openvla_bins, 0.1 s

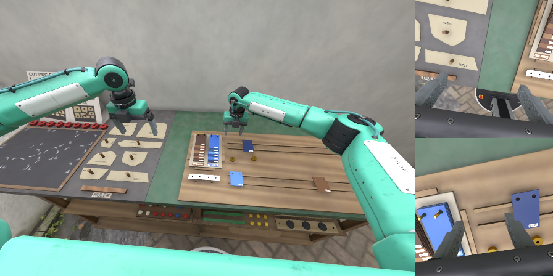R 134 -27 769, 1 69 73, 100 6 -6, 64. L -250 -25 542, 0 69 72, 100 5 -5, 110. Base. Camera 1449, 0 -69 -72

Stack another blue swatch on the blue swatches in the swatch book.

144 131 128 128 128 128 149 128 128 128 128 128 128 255 128 128 128
